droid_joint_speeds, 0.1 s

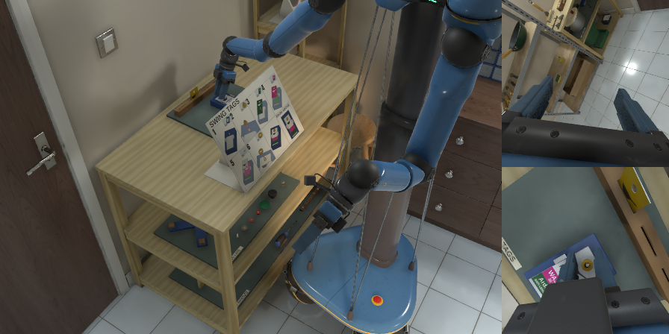R joints 99 35 36 22 -71 -94, 72 -754 65, 35 -8 -93, -21 -98 0, 28. L joints -2 11 117 7 -73 109, 636 169 374, 81 -15 -57, -58 -34 -74, 94. Torso joints 842. Base. Camera 1245 651 1380, -50 -52 -69, -70 71 -4

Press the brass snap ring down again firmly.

[-0.01, 0.19, 0.09, -0.03, -0.26, 0.12, 0.33, 0.00, 0.00, 0.00, 0.00, 0.00, 0.00, 0.00, 0.000, 0.000, 0.000, 0.00]
